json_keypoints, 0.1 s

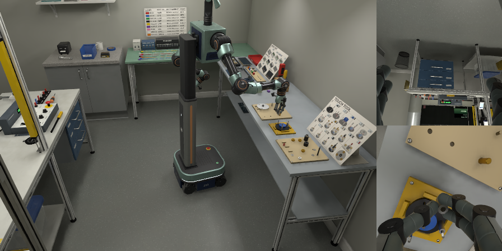R 454 -476 959, 9 3 -100, 94 32 9, 1, tips 0 -9 145, 12 6 146, -12 11 146. L -28 298 848, -76 10 -64, -14 -99 0, 126, tips 0 75 145, 12 -74 147, -12 -74 147. Base. Camera -720 -1947 1964, 25 80 -54, 95 -30 -1
{"right": {"points": [443.6, -479.4, 1078.4, 444.2, -479.3, 957.9, 463.6, -472.8, 959.8], "thumb": [0.0, -9.0, 144.9], "index": [11.5, 6.4, 146.0], "middle": [-11.5, 11.0, 146.2]}, "left": {"points": [63.0, 285.1, 925.5, -37.9, 225.3, 848.3, -17.7, 370.0, 847.9], "thumb": [0.0, 75.1, 145.5], "index": [11.5, -74.1, 146.5], "middle": [-11.5, -74.1, 146.5]}, "base": [0.0, 0.0, 0.000]}

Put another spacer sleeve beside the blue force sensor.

{"right": {"points": [427.3, -512.5, 1079.1, 428.0, -512.0, 958.7, 446.0, -503.6, 960.5], "thumb": [0.0, -3.9, 142.7], "index": [11.5, 4.9, 145.0], "middle": [-11.5, 4.9, 144.0]}, "left": {"points": [63.1, 285.4, 925.4, -37.8, 225.6, 848.2, -17.5, 370.3, 847.8]}}
